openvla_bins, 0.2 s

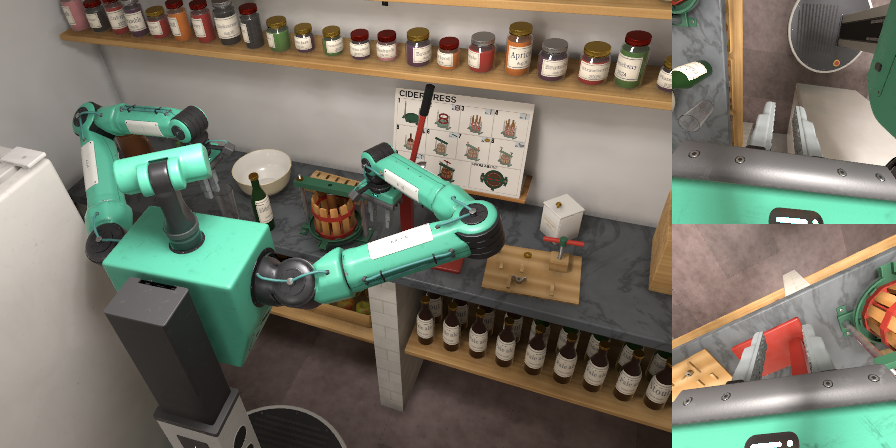R 127 -12 1620, 8 73 68, -78 -37 50, 41. L -331 -89 1552, 13 74 66, -45 64 -63, 21. Base. Camera 1341, -11 -73 -67

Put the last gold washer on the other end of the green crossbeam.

168 145 132 131 157 154 96 128 128 128 128 128 128 48 128 128 128
